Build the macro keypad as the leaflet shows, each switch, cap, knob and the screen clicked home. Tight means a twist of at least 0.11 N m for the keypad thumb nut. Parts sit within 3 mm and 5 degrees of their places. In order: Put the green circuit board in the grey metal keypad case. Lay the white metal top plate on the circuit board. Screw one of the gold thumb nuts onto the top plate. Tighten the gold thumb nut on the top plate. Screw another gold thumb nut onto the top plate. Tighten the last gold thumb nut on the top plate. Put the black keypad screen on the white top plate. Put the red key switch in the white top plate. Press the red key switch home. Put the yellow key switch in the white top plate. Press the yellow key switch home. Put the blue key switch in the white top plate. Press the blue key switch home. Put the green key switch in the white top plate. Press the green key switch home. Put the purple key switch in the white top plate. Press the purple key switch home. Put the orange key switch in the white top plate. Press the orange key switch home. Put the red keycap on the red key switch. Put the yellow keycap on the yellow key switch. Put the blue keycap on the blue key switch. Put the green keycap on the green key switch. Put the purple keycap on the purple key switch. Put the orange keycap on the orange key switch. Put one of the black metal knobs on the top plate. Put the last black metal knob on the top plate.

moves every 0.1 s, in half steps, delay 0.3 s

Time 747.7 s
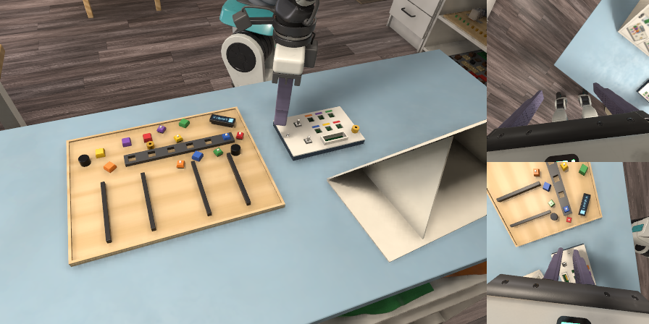C549 R518617384501600500509500600026e570503417 L628579477500600500458500409128e638519551

R422502491500432500500
R422504491500432500500
R422506491498430502500
R422504491498430502500
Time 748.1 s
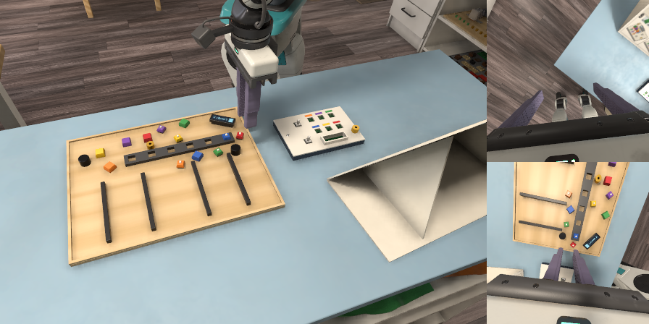C549 R501617382501600500458500591026e558504405 L628579477500600500458500409128e638519551

R422504491498432500500
R422506491500432500500
R422508491500432500500
R422506491498432500500
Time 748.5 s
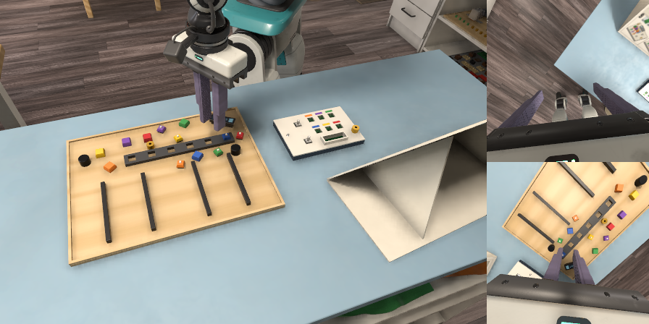C549 R484618380500600500418500557026e545506396 L628579477500600500458500409128e638519551

R423506493498430500500
R424508492500432502500
R430510491500438502500
R451516493498456500500
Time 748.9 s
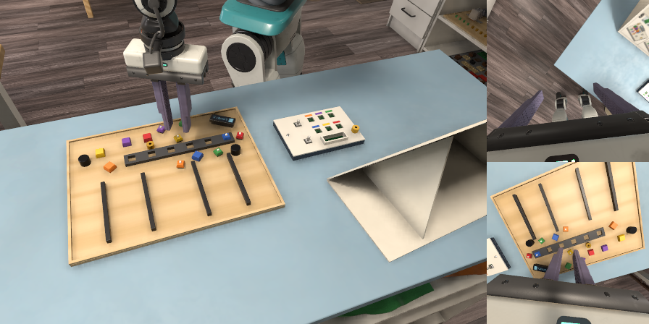C549 R466619379501600500400501509026e529509390 L628579477500600500458500409128e638519551

R472520496498476500500
R489514498
hold
hold
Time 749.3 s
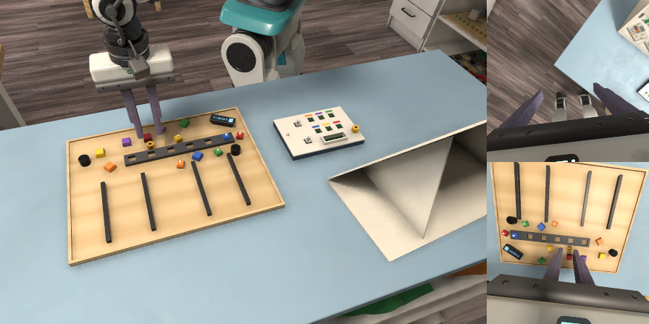C549 R453622377501600500405501470026e516513387 L628579477500600500458500409128e638519551

hold
R500514502
R500528502
R500530500
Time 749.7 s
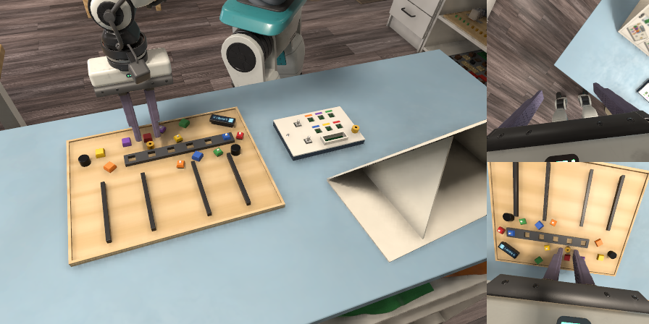C549 R453624377500600500405500468026e514514387 L628579477500600500458500409128e638519551

R500526500500498500500
R500516500
R500508500
hold
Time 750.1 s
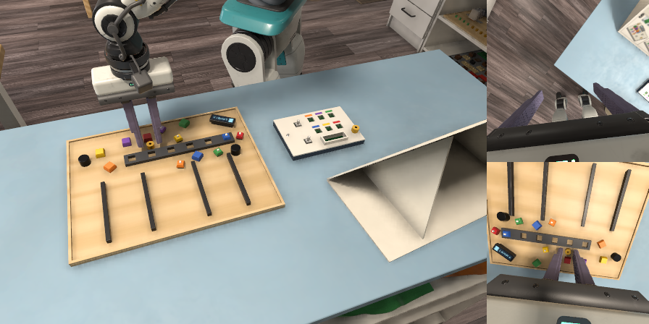C549 R453629377500600500405500468026e512516387 L628579477500600500458500409128e638519551

hold
R500500500500500500474
hold
hold
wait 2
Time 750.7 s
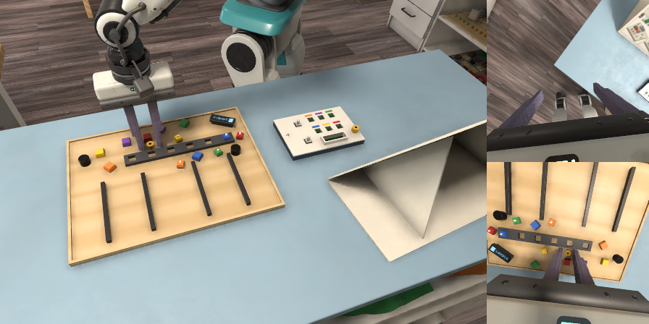C549 R453631377500600500405500467026e511517387 L628579477500600500458500409128e638519551

hold
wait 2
R502476502
R506454501500498500500
R525446503500488500500
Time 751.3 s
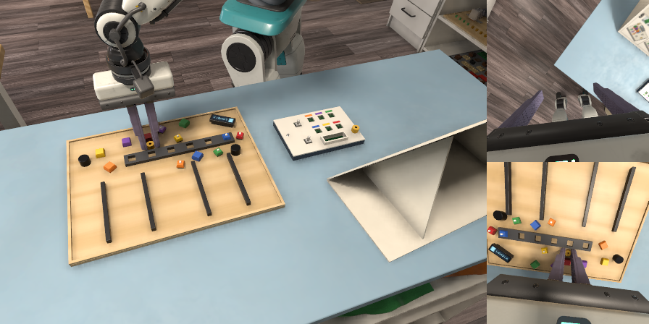C549 R453631377500600500405500467015e511517387 L628579477500600500458500409128e638519551

R544452504500474500500
R563466506500462500500
R576482510502454500500
R582488510502450500500
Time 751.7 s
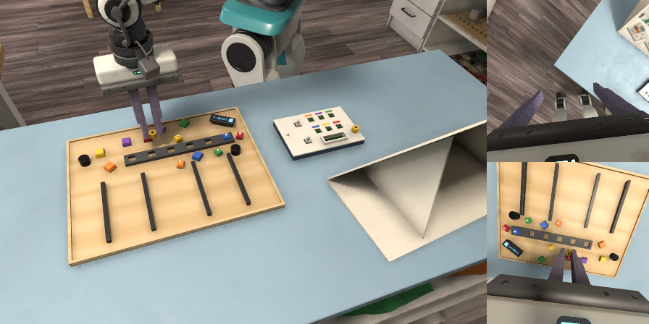C549 R457621378500600499408499461015e517513388 L628579477500600500458500409128e638519551

R584490510502450500500
R584492510502452500500
R584492510502452498500
R584492510500450498500
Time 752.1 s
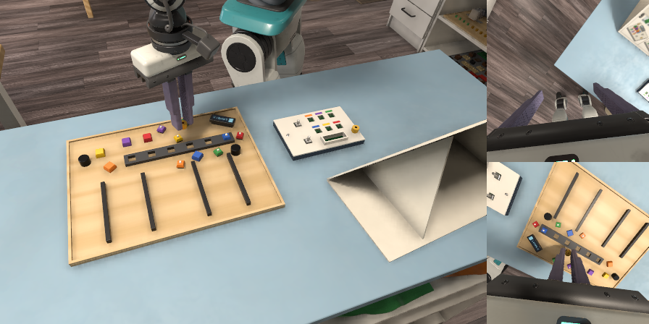C549 R473617379499600499427499432015e530504392 L628579477500600500458500409128e638519551

R582494510500450500500
R584496510502450500500
R584498510502450500500
R584498510500452500500
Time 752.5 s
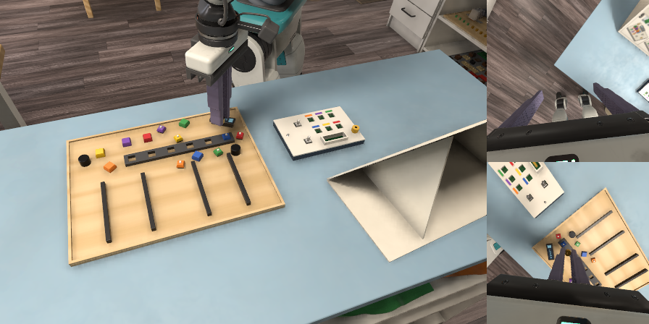C549 R492615382500600499458499409015e542497399 L628579477500600500458500409128e638519551

R584500510500452498500
R580502509502452498500
R572508508502454500500
R555522506500466500500
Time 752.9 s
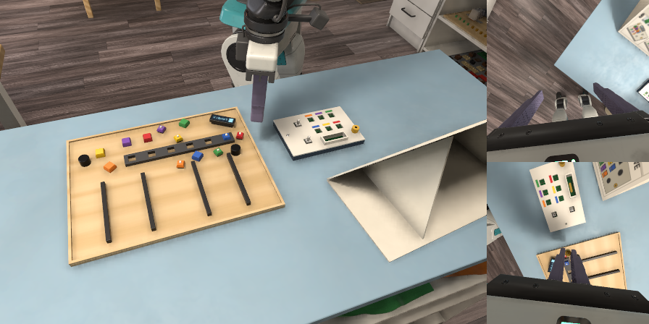C549 R511615384499600499494499400015e553492408 L628579477500600500458500409128e638519551

R536536504500480498500
R516542500
R506538499
R500524500500500500500
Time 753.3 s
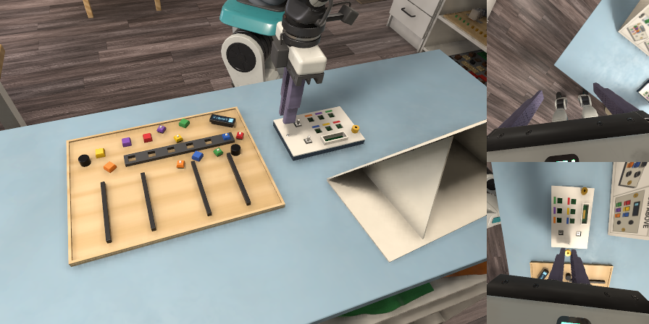C549 R524618385499600500524500403015e559490415 L628579477500600500458500409128e638519551

hold
hold
hold
R500504500
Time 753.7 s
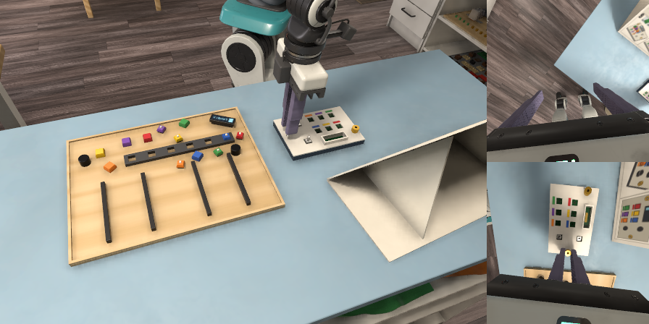C549 R526625385500600500526500403015e558494411 L628579477500600500458500409128e638519551

R500508500
R500508500
R500506500
R500506500
R500506500
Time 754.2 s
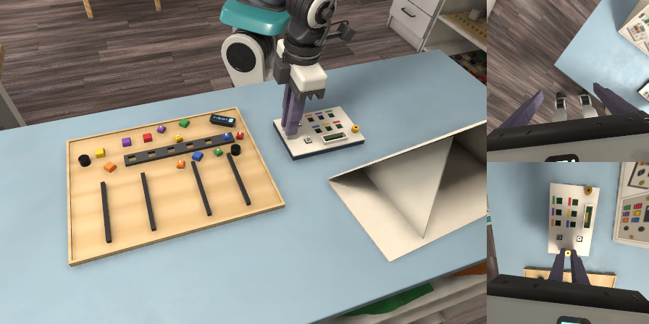C549 R526626385500600500526500403015e558495410 L628579477500600500458500409128e638519551

hold
R500502500
Re504504501
hold
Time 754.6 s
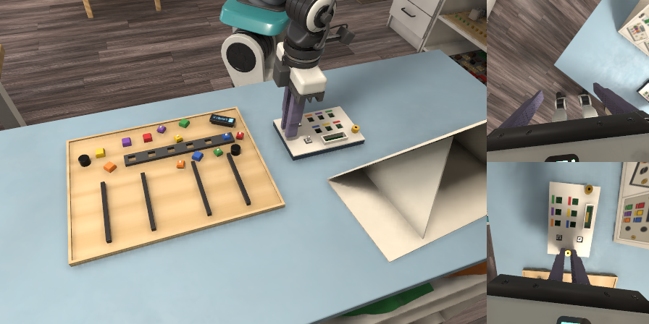C549 R526627385500600500526500403015e557496409 L628579477500600500458500409128e638519551

hold
R500502500500546500500
R500502500500592500500
R500502500500608500500
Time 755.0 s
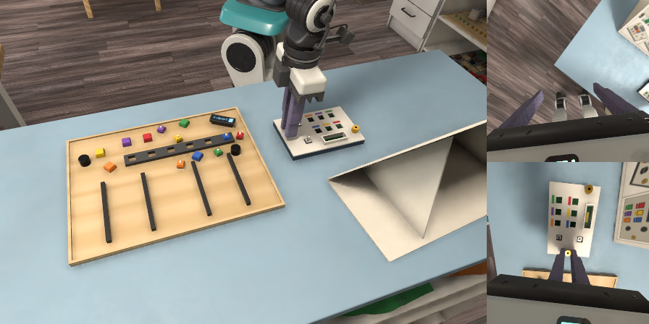C549 R526627385500600500526500403015e558496409 L628579477500600500458500409128e638519551

R500502500500610500500
R500502500500610500500
R500502498500610500500
R500502498500610500500
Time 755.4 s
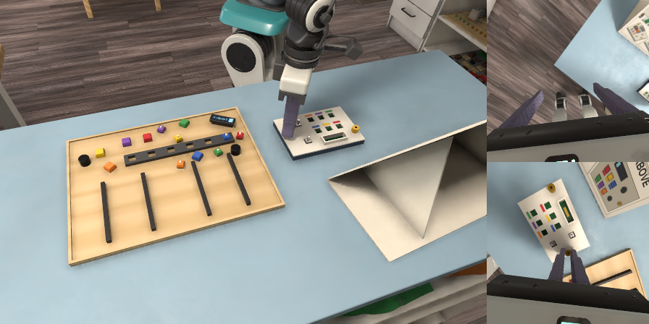C549 R526627385500600500463500407015e560498410 L628579477500600500458500409128e638519551

R500502498500612500500
R500502498500612500500e504504501
R500502498500610500500
R500502498500610500500
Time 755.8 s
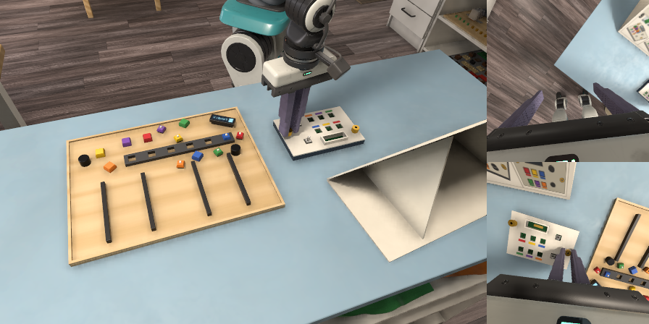C549 R526627386500600500406500465015e563500411 L628579477500600500458500409128e638519551

R498502498500610502500
R498502498500610502500
R498502498500610502500e502502502
R498502498500610502500
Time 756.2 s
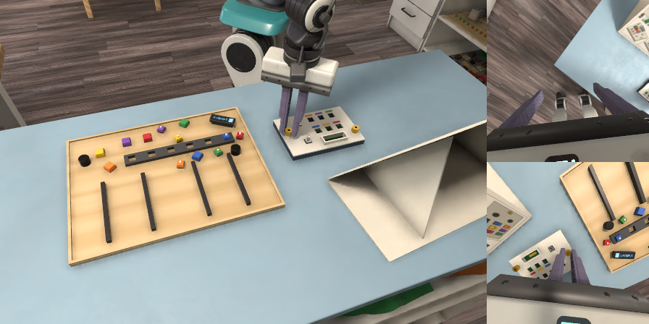C549 R526627386501600500411500546015e564501412 L628579477500600500458500409128e638519551

R498502498500610500500
R498500498500610500500
R498500498500610502500
R498500498500610502500e502502502
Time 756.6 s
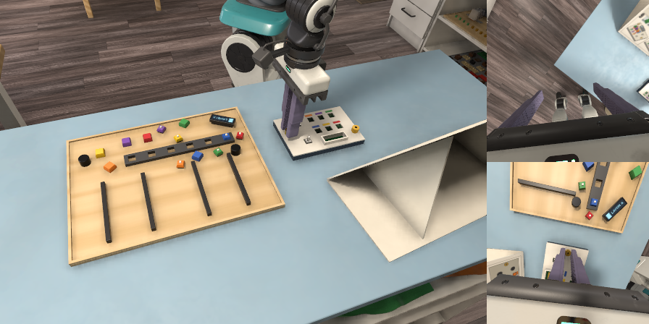C549 R526627385500600500473500596015e565502413 L628579477500600500458500409128e638520551

R496500501500610502500
R498500500500608500500
R498500500500608500500
R498500500500610500500e500502498
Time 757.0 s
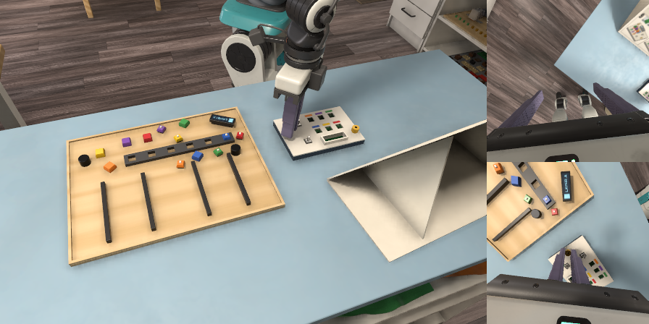C549 R526627385500600500554500584015e566503413 L628579477500600500458500409128e638519551

R498500500500610500500
R498500500500608500500
R498500500502608500500
R498500500502610500500
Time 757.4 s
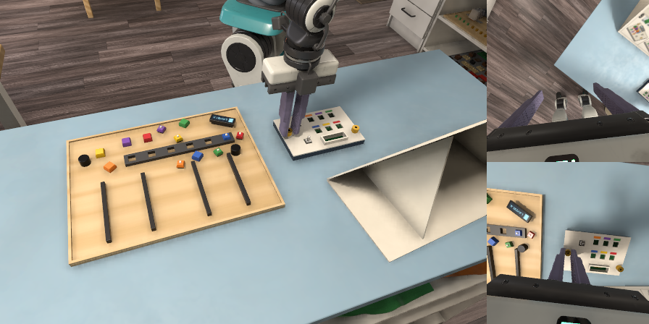C549 R526627385500600499598500518015e567503413 L628579477500600500458500409128e638519551

R498500500500604500500
R500500500500568500500e498500498
R500500500500532500500
hold
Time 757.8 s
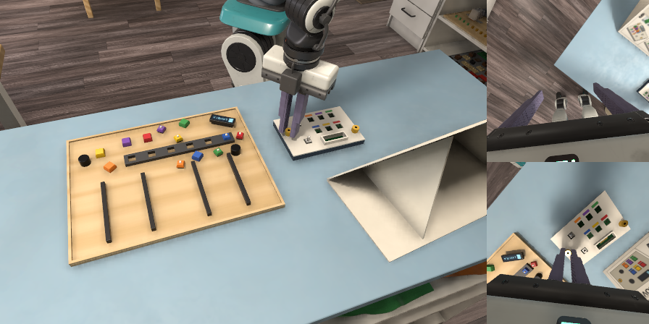C549 R526627385500600500580500440015e567504413 L628579477500600500458500409128e638519551

hold
R500500500500500500510
R500500500500500500506
hold
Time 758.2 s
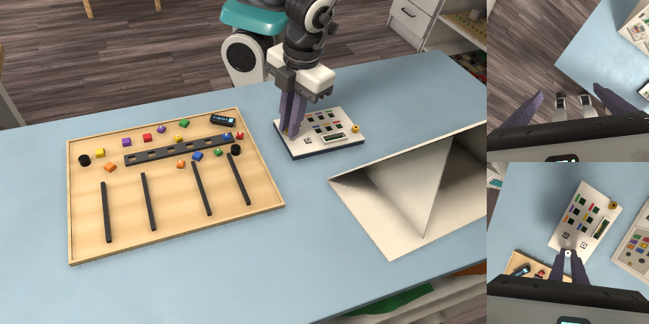C549 R526627385500600500564500423015e567504413 L628579477500600500458500409128e638519551

hold
hold
R500504500
R500506500500492500500
R500504500500456500500
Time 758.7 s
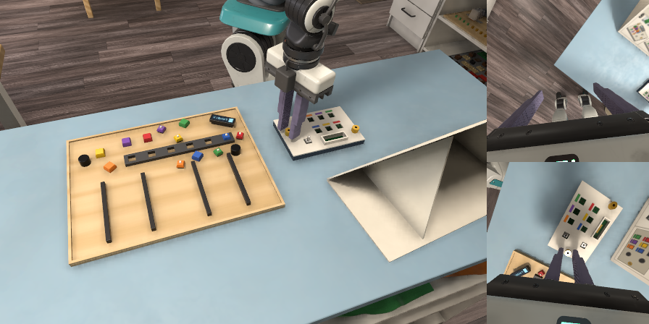C549 R526627385500600500564500423021e567504413 L628579477500600500458500409128e638519551

R500502500500418500500
R500500500500402500500e498498498
R500500500500398500500
R500500500500398500500
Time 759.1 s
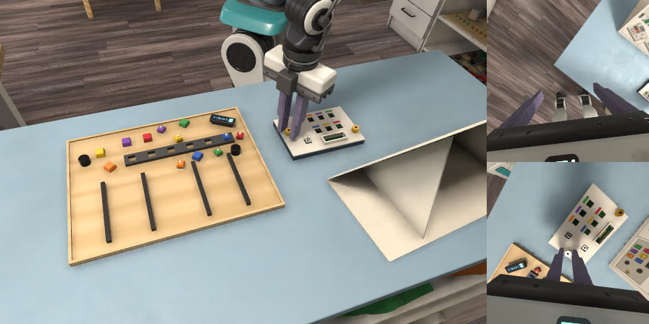C549 R526628385500600500580500440021e567505413 L628579477500600500458500409128e638519551

R500500500500398500500
R500500500500398500500e498496500
R500500500500396500500
R500500502500396500500
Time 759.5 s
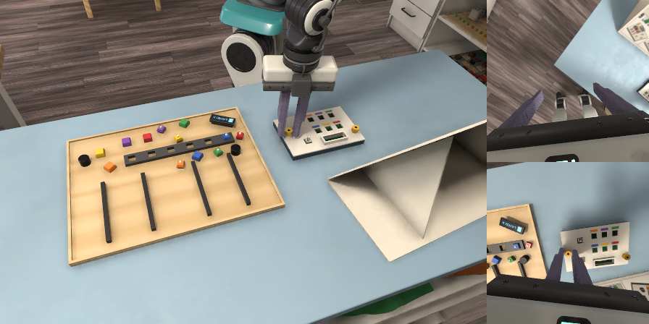C549 R526628385500600500599500512021e567505413 L628579477500600500458500409128e638519551

R500500500500398500500
R500500500500398500500
R500500500500398500500
R500500500500398500500
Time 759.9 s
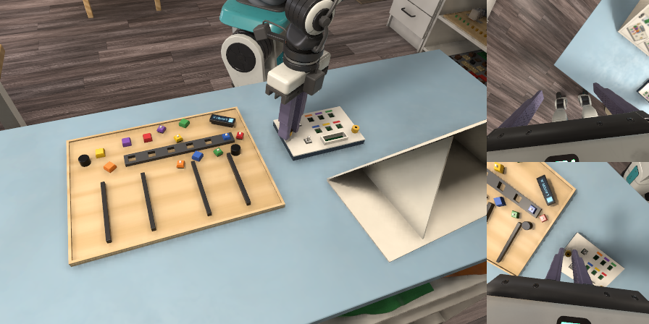C549 R526628385500600500562500579021e567504413 L628579477500600500458500409128e638519551

R500500500500398500500e495494497
R500500500500398500500
R500500500500396498500
R500500500500396498500
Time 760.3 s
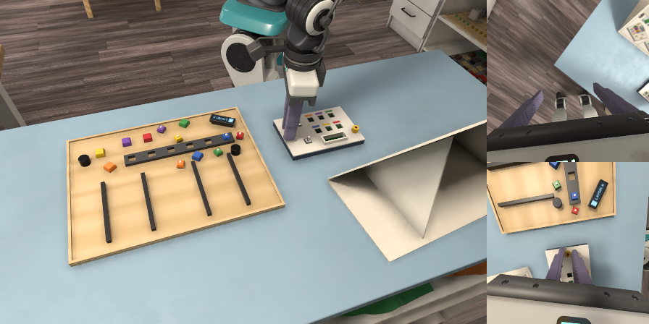C549 R526628385500600500489500599021e567505413 L628579477500600500458500409128e638519551

R500500500500398500500
R500500500498398500500
R500500500500398500500
R500500500500398500500
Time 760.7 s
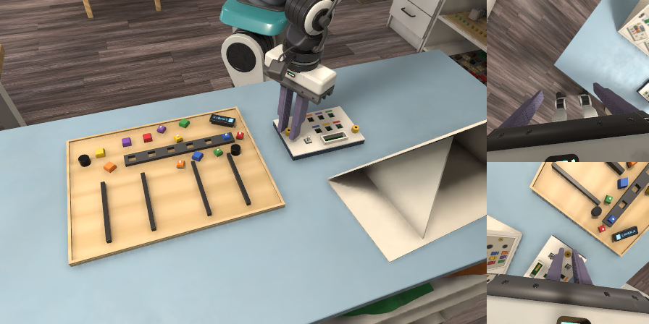C549 R526628385500600500422500562021e566504412 L628579477500600500458500409128e638519551

R500500500500398500500e496494499
R500500502500398500500
R500500500500396500500
R500500500500396500500
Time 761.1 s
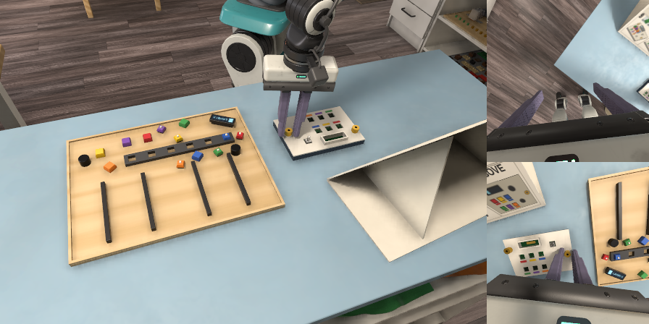C549 R526628385500600500401500490021e567504413 L628579477500600500458500409128e638519551

R500500500500398500500
R500500500500398500500
R500500500500404500500e495496497
R500500500502440500500
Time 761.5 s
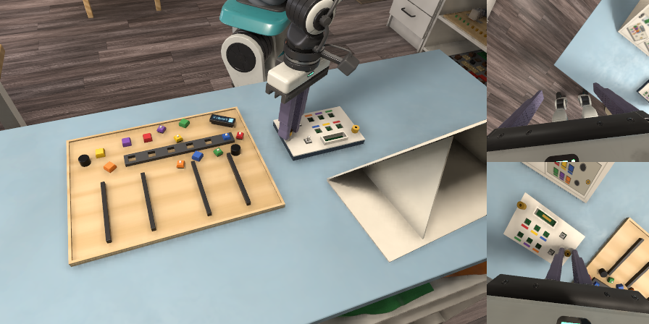C549 R526628385500600500437499422021e566503413 L628579477500600500458500409128e638519551

R500500500
R500500500500498500500
R500500500500502500479
hold
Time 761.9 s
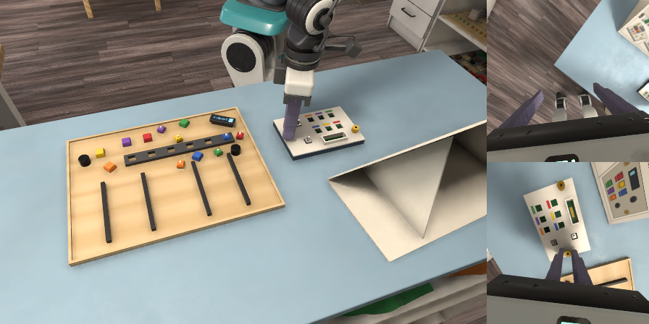C549 R526628385500600500488500401021e566503412 L628579477500600500458500409128e638519551

R498500500500500500500
hold
hold
R500500500
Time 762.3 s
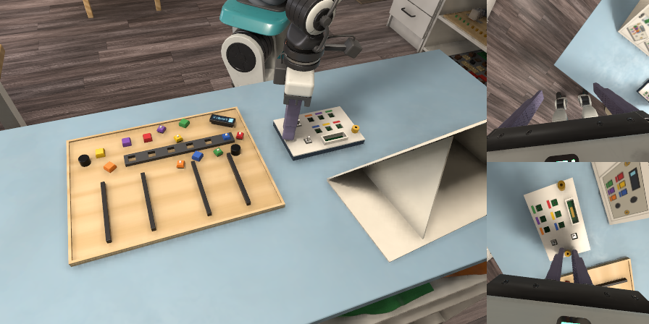C549 R526628385500600500487500401021e566503412 L628579477500600500458500409128e638519551

R500500500500508500500
R500500500500542500500
R500500500500580500500
R500500500500598500500
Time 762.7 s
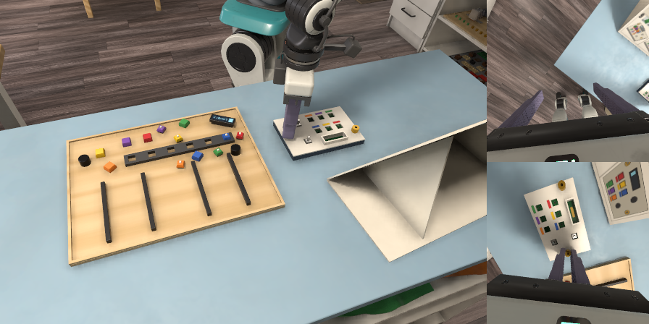C549 R526628385500600500487500401015e566503412 L628579477500600500458500409128e638519551

R500500498500602500500
R500500498500602500500e498498498
R500500498500602500500
R500500498500602500500
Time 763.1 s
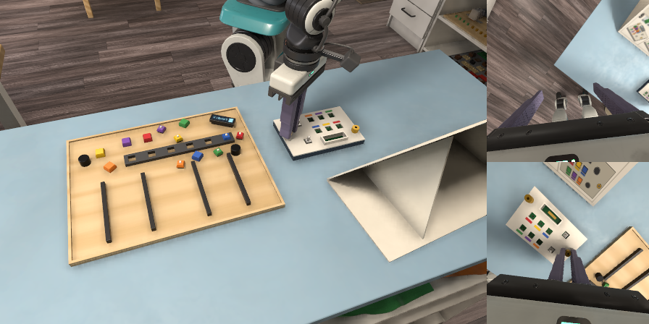C549 R526628385500600500433500426015e566504413 L628579477500600500458500409128e638519551

R500500498500602500500
R500500498500602500500
R498500498500602502500e500498500
R498500498500602502500
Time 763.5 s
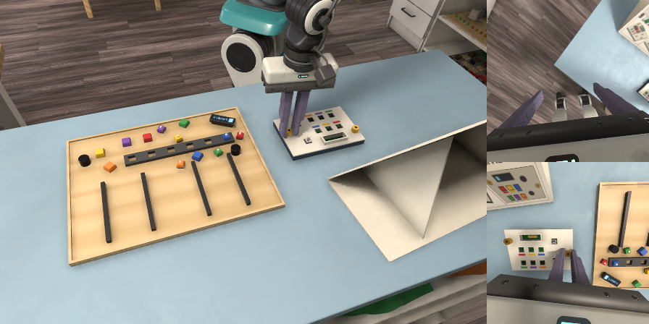C549 R526628386500600500400500494015e566504413 L628579477500600500458500409128e638519551

R498500498498600500500
R498500498498600502500
R498500498500602502500
R498500498500602500500
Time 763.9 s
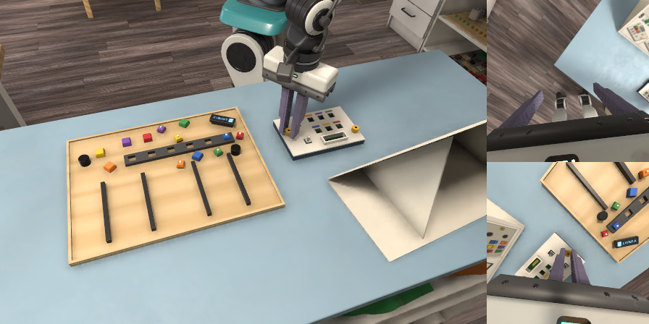C549 R526628386501600500424500565015e566504412 L628579477500600500458500409128e638519551

R498500498500602500500e498498498
R498500498500602502500
R498500498500602502500
R498500500500602500500
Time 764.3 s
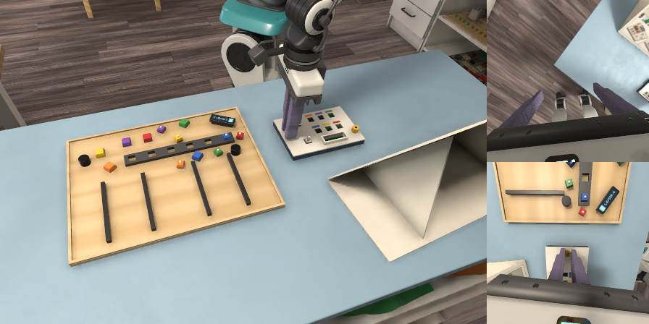C549 R526628385501600500491500600015e567504413 L628579477500600500458500409128e638519551

R498500500500602500500e498496498
R498500500500602500500
R498498500500602500500
R498498500500602500500
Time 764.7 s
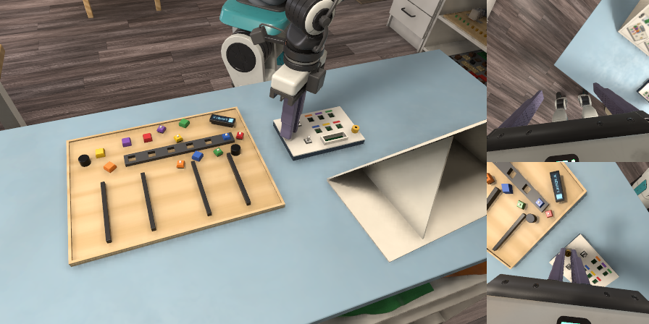C549 R526628385500600500563500577015e567505413 L628579477500600500458500409128e638519551

R498498500500602500500
R498498500500602500500
R498498500502600500500
R498498500502600500500
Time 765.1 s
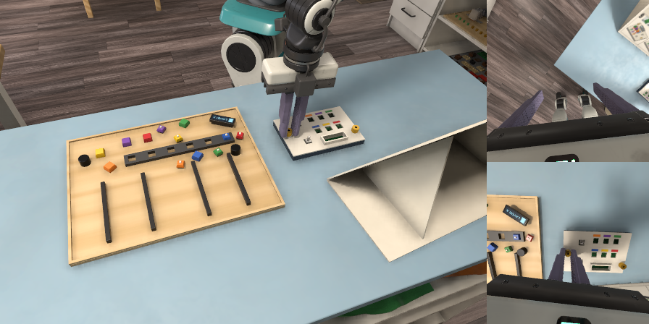C549 R526628385500600499599500511015e567504413 L628579477500600500458500409128e638519551

R498498500500596500500e498496498
R500498500500566500500
R500498500500530500500
R500498500500510500500
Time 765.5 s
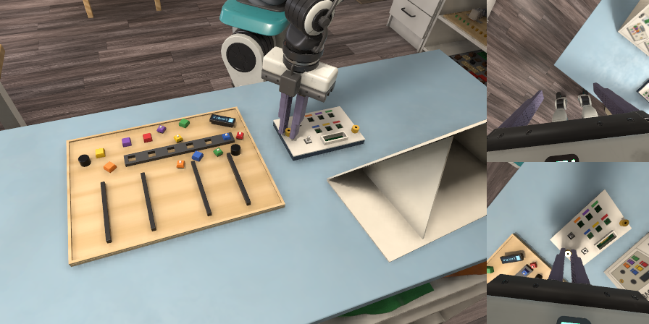C549 R526628385500600500580500439015e567505413 L628579477500600500458500409128e638519551

hold
hold
hold
hold
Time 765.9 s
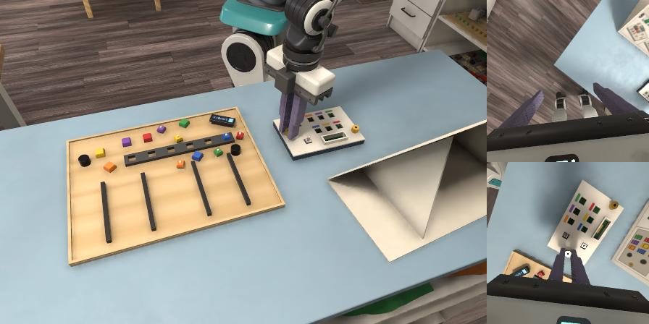C549 R526628385500600500564500423015e567505413 L628579477500600500458500409128e638519551

hold
hold
hold
R500498500500500500510
R500498500500500500506
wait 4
R500500500500476500500
R500500500500436500500
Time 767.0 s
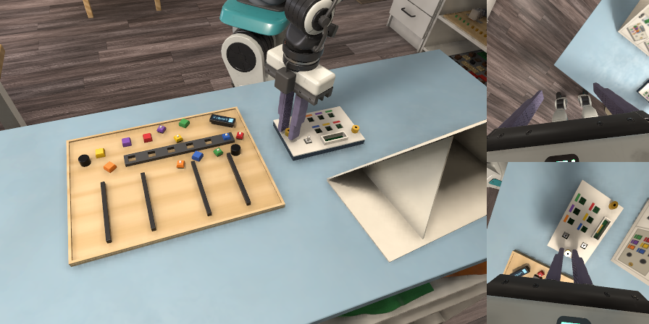C549 R526628385500600500564500423021e567504413 L628579477500600500458500409128e638519551

R500500500500408500500
R500500500500398500500e498496500
R500500500498396500500
R500500502500398500500
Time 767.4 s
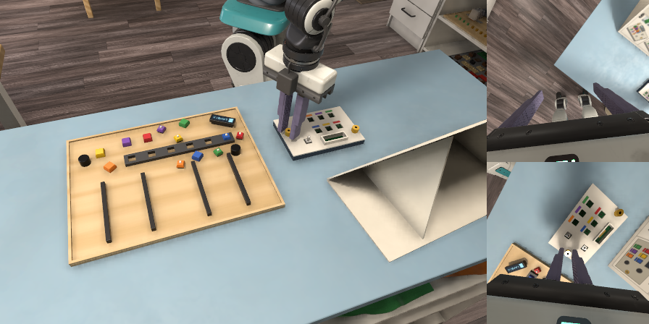C549 R526628385500600500580500439021e567505413 L628579477500600500458500409128e638519551

R500498500500398500500
R500500498500398500500e498496498
R500500500500398500500
R500500500500396500500
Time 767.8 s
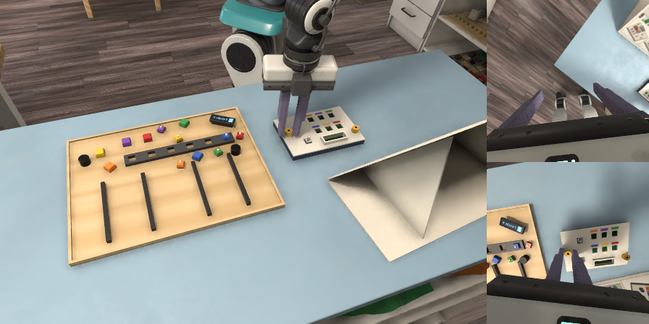C549 R526628385500600500599500512021e567504413 L628579477500600500458500409128e638519551

R500500502500396500500
R500500500500398500500
R500500500500398500500
R500500500498398500500e496494499
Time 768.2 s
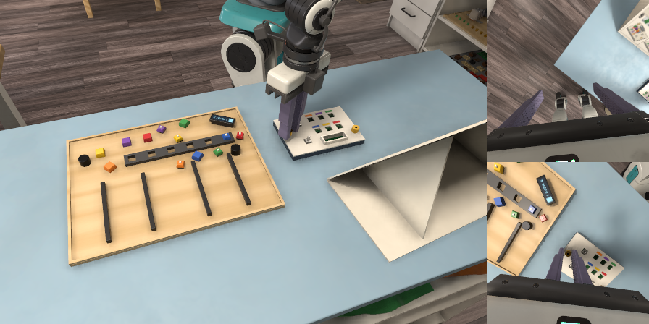C549 R526628385500600500562500579021e567504413 L628579477500600500458500409128e638519551

R500500500500398500500
R500500500500398500500
R500500500500396500500
R500500500500398500500
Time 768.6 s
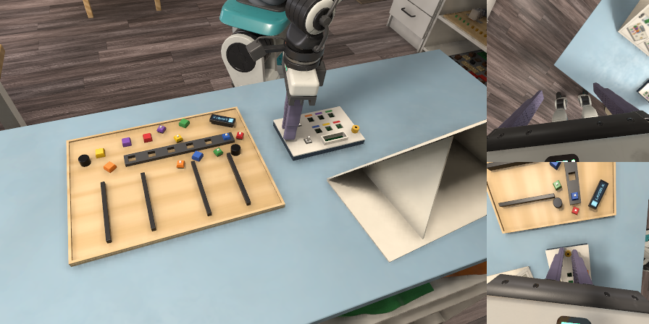C549 R526628385500600500488500599021e567504413 L628579477500600500458500409128e638519551

R500500500500398500500e495494497
R500500500500398500500
R500500500500398500500
R500500500500398500500
